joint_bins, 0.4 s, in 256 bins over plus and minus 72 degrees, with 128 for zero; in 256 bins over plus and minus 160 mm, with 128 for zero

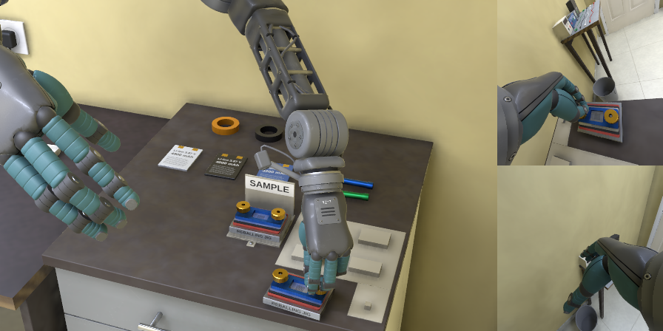R joints 89 41 -74 121 -139 86 -56, 570 -61 1243, 46 52 -72, 81 -58 10, 96, tips 15 -12 123, 21 106 124, 4 106 125, -13 107 122. L joints 60 65 -87 94 88 -31 -19, 537 307 849, -1 -1 -100, -75 66 0, 0, tips 24 -45 121, 24 -56 125, 5 -47 119, -10 -43 56. Torso joints 400. Base. Camera 966 -362 1547, -54 65 -53, 77 64 -1

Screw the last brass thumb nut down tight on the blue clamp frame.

128 128 128 128 128 128 128 255 128 128 128 128 128 128 128 128 128 128 128 128 129 129 128 129 128 127 129 12 127 137 131 129 123 130 129 125 130 128 130 133 128 128 128 128
